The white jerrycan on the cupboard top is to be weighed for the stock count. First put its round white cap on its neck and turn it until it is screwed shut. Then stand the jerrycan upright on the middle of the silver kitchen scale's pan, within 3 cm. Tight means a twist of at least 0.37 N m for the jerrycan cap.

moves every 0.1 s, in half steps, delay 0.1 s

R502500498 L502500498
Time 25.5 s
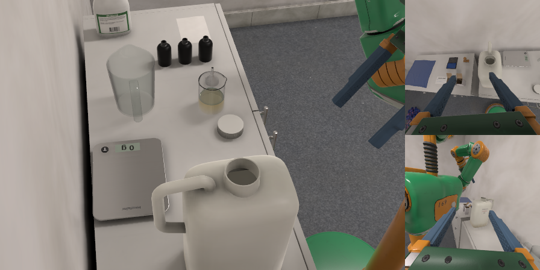C549 R575636487478507403402495522080e631654532 L552626365440574468465513593080e559586424

L496502500
L491508507
L477514516500500498500
L462518524500498496500
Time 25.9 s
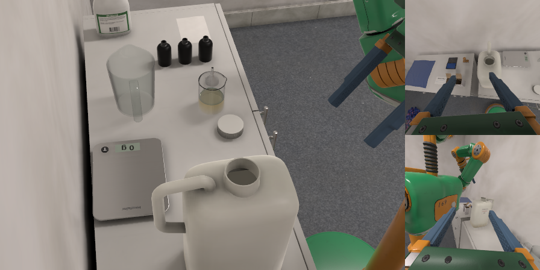C549 R575636487478507403402495522080e631654532 L550628367441574467465513593080e556589427

L447524535500498496500
L432532547500498496500
L421538556500498496500
L414544561502498496500
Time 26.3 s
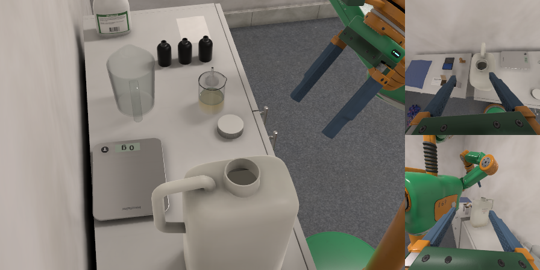C549 R575636487478508403403495522080e631654532 L535635376445576464463516591080e546607439

L414550563502500496500
L416556565502500498500
L422564564e516630525
L426570564502502502500e523628508
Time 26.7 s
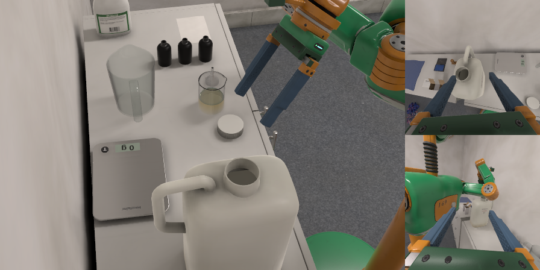C549 R575636487478508403403495522080e631654532 L516647390449577462461519590080e546637448

L430576561e529620493
L434584563e532616475
L442586564502506504500e534606460
L450588567e536592454
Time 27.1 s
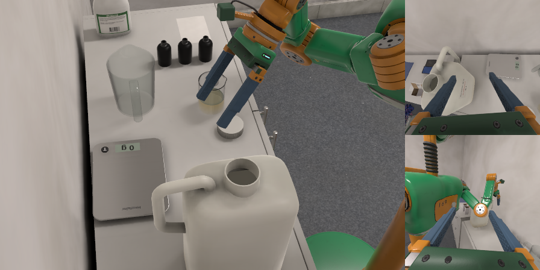C549 R575636487478508403403495522080e631654532 L502665403449576461461520590080e553662443

L463586570504504504500e534574454
L475584575505504506500e532560457
L490580581e528548459
L503580588502502504500e525532469
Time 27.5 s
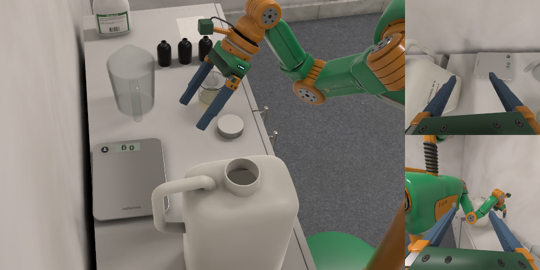C549 R575636487478508403402495522080e631654532 L496683420446575461462520590080e560676434

L515578589504504502500e522522476
L529576588508510497500e516518478
L538572581509518491500e514516481
L543572572511524487500e512516477
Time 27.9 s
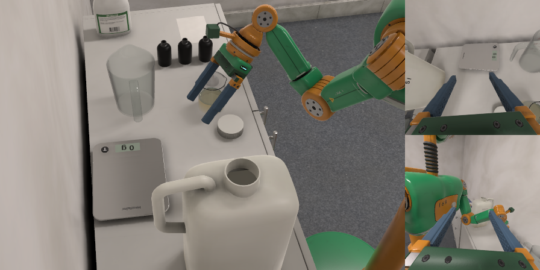C549 R575636487478507403402495522080e631654532 L501700439445576465468519593080e565680429

L551570565515534485500e521518472
L558568559518542480500e535522470
L560568554518546482500e543522466
L557564551519544486500e540518462
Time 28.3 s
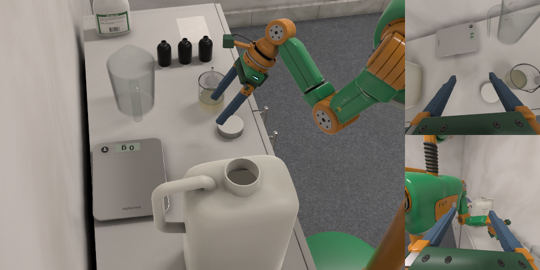C549 R575636487478507403402495522080e631654532 L513715452448585488497512599080e572685422

L550562543517540488500
L538556536513532493500
L527548530510524495500
L518538520508516497500
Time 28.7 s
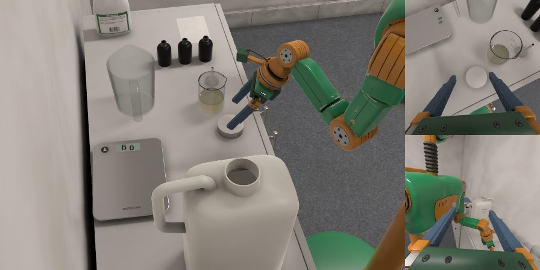C549 R575636487478507403402495522080e631654532 L522728461453588509522502598080e578687416

L509528513
L505518508
L502510502
hold
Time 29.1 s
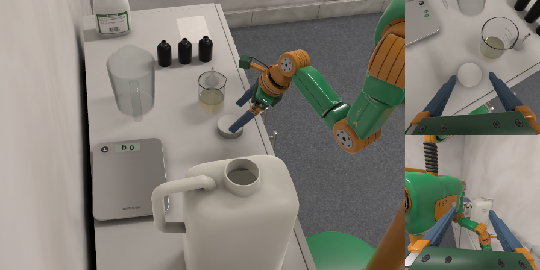C549 R575636487478507403402495522080e631654532 L523732463453588512525500597080e579687415

hold
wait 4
L502500496
hold
hold
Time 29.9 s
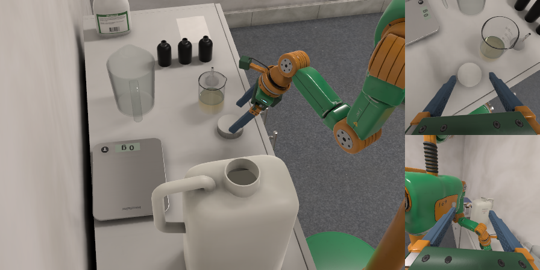C549 R575636487478507403402495522080e631654532 L523732463453588512525500597080e580687415

hold
L499506494500502500500
L497514490
L491526491e506500501
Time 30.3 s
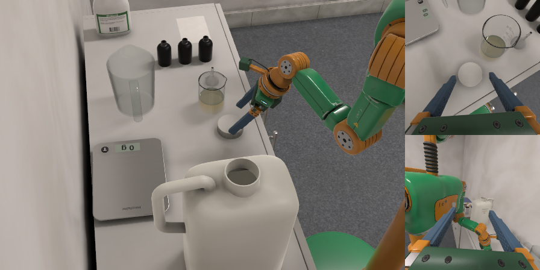C549 R575636487478507403402495522080e631654532 L523734462454588512526500597080e579687414

L487534493e503500506
L488530497e494500505
L490520499
L496510498
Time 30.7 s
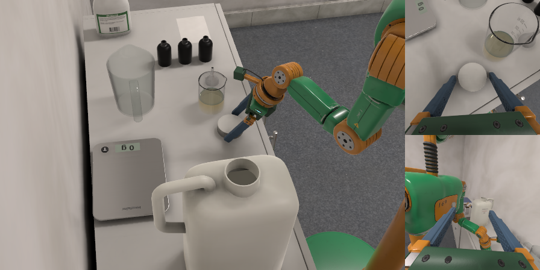C549 R575636487478507403402495522080e631654532 L520740461454588512526500597080e579687415

L500502498502500500500
hold
L500498498500500500460
L500500498500500500460
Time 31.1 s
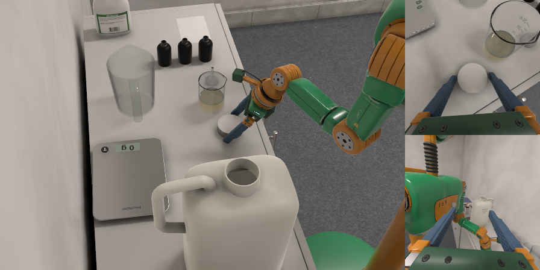C549 R575636487478507403402495522080e631654532 L520740461454588512526500597072e579687415

L500500498500500500460
L502500498500500500490
L500500498500500500490
L500500498500500500490
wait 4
L502494498
L500484496
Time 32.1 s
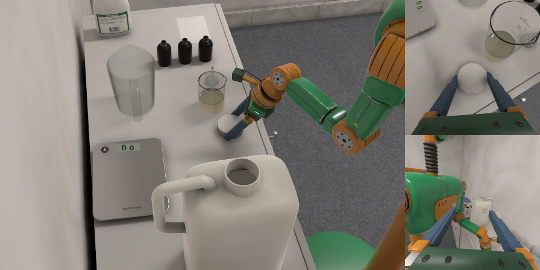C549 R575636487478507403402495522080e631654532 L520740461454588512526500597065e579687415

L497472492500498500500
L492462485498494500500
L485450471496488500500
L476440458496482502500
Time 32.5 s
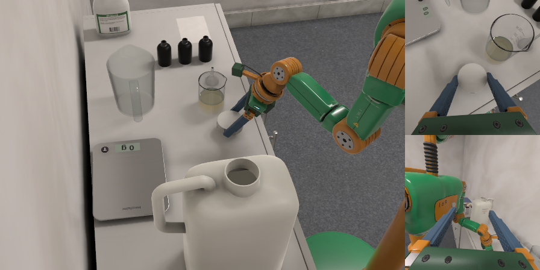C549 R575636487478507403402495522080e631654532 L519733459454588510523501597065e579687415

L466432445494474503500
L459426430490468503500e479492528
L452426418488462505500e473490531
L449426413489460509500e467488529
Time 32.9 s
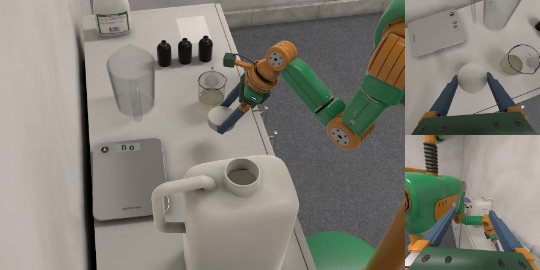C549 R575636487478507403402495522080e631654532 L511717447451587497503505600065e574686420

L453424410493462509500e462486526
L457420412495466509500e460482526
L464416415499472508500e459476534
L472414420501476508500e454468539
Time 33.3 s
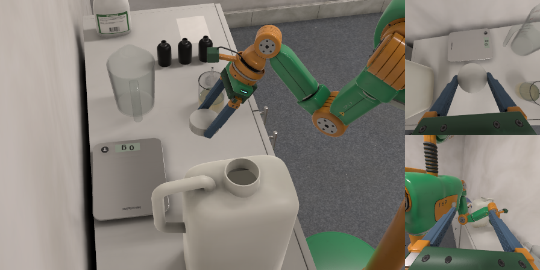C549 R575636487478507403402495522080e631654532 L500700428449584482477507597065e565682426

L483414427501474506500e450458543
L494414434500472502500e451442555
L506418439498470498500e455432557
L515426444492466497500e464434546
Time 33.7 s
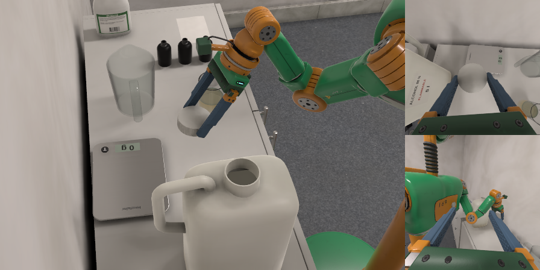C549 R575636487478507403403495522080e631654532 L497681413451584475459503591065e554670437

L525432445490460499500e471442533
L535438444490456499500e478452522
L546442441494456501500e479454516
L554448438500460500500e477454510
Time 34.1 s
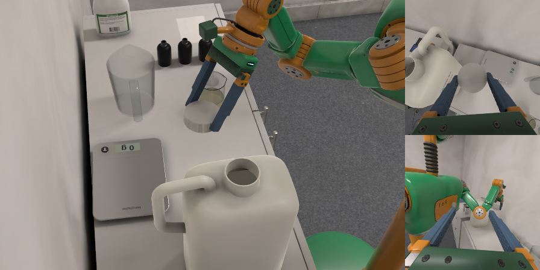C549 R575635487478507403402495522080e631654532 L503667402462583458434507574065e549658443

L556458436506466499500e472456503
L556468438508470501500e474452501
L555480442510474499500e478450500
L547488449510480497500e482454502
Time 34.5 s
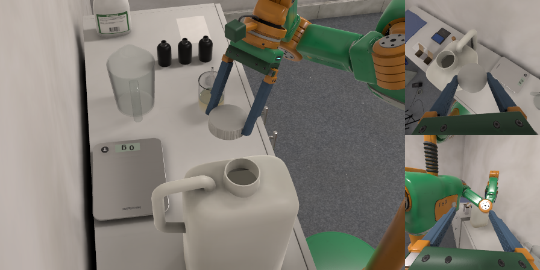C549 R575636487478507403402495522080e631654532 L515659390471585456418501557065e543647443

L535496462506484497500e490466501
L526502473502488498500e494486497
L516504482500492498500e498496498
L509504489500496500500e498500496
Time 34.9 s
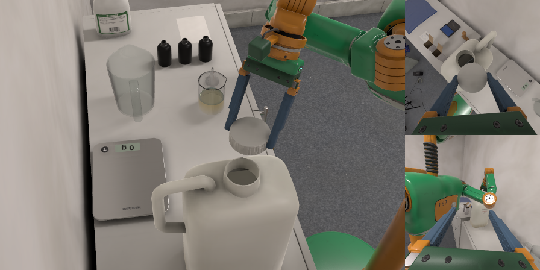C549 R575635487478507403402495522080e631654532 L522658383477588458412500548065e541642442

L505502493500498500500
hold
hold
hold
